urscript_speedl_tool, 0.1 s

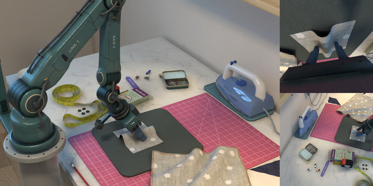R -28 940 1308, 42 87 25, -52 0 85, 52. Camera 968, -1 51 86, 100 2 0

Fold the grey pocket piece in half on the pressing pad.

speedl(in_tool([-0.001, -0.007, 0.000, 0.00, -0.11, -0.02]), a=5)
rq_move(157)
